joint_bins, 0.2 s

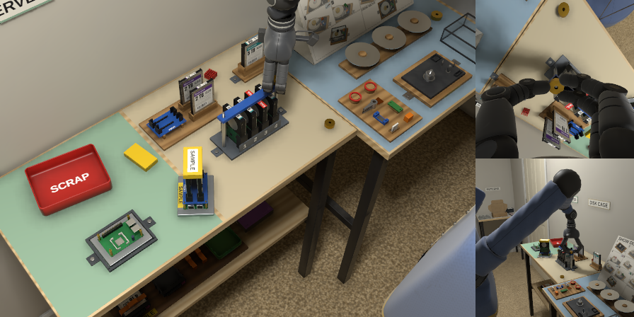R joints 132 13 -118 105 -63 34 46, 697 48 124, 0 0 -100, -70 72 0, 13, tips 0 -19 158, 15 16 159, -15 16 159. Torso joints 444. Camera -95 732 1170, 50 -36 -79, -58 -81 0

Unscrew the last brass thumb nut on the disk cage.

134 125 119 128 139 133 55 0 128 129 128 128 127 128 128 128 128 128
